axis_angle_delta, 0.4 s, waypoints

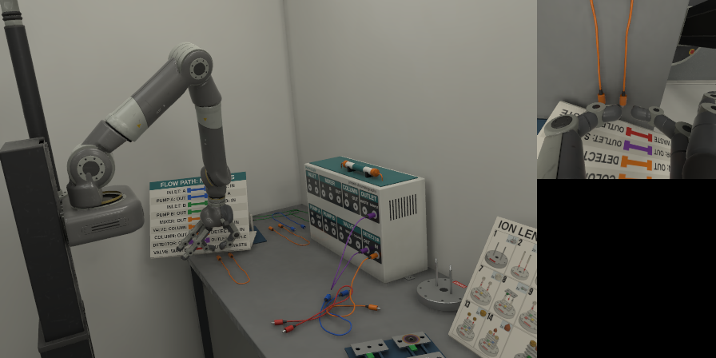R 419 172 47, -7 17 -98, -100 3 7, 13, tips 0 -20 157, 30 122 159, 0 17 160, -30 125 157. Base. Camera 2 -1414 689, 36 90 -25, 91 -40 -11

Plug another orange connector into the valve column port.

position: -0.1 -0.9 -4.3; rotation: 0.05 -0.02 -1.00 1.4; gripper: 1.3; thumb: 0.0 0.0 0.0; index: 0.0 0.3 -0.3; middle: 0.0 0.0 0.0; ring: 0.0 0.0 0.0
base: 0.0 0.0 0.0
